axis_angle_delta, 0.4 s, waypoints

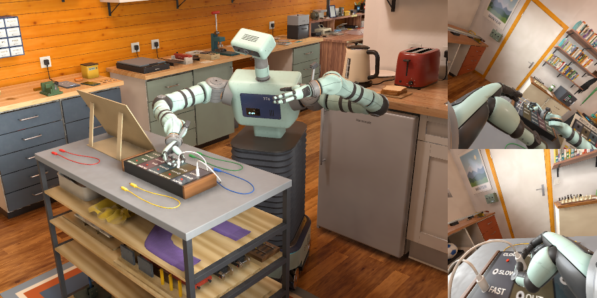R 772 -115 82, 42 73 -54, 87 -50 0, 2, tips 14 28 90, 15 47 92, 5 38 53. L 515 188 301, -3 -98 -17, -99 0 13, 81, tips 13 10 103, 18 -89 104, 3 -89 105. Base. Camera 2206 635 748, -87 -35 -35, -36 93 -4

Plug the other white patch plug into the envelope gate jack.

right position: 0.5 0.4 -0.5; gripper: 0.0; thumb: 0.1 0.7 -0.3; index: 0.1 -0.6 -0.3; middle: 0.0 0.0 0.0
left position: 0.0 0.0 0.0; rotation: -0.12 0.94 0.31 0.1
